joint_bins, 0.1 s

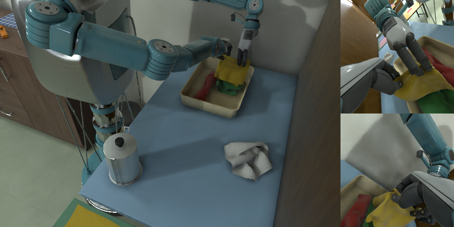R joints 73 -10 -97 57 67 -17 7, 484 248 953, 14 35 -93, 34 86 38, 0, tips 17 45 121, 21 60 125, 4 57 124. L joints 73 33 -69 50 105 -77 -85, 565 237 953, 6 3 -100, 6 100 4, 0, tips 17 -45 122, 22 -59 125, 3 -58 125. Torso joints 377. Base. Camera 519 -775 1582, -19 69 -70, 97 26 0

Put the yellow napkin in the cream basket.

127 131 128 131 125 128 130 0 128 128 128 128 128 128 128 128 128 127 127 128 128 127 129 129 0 128 128 128 128 128 128 128 128 128 128 128 128 128
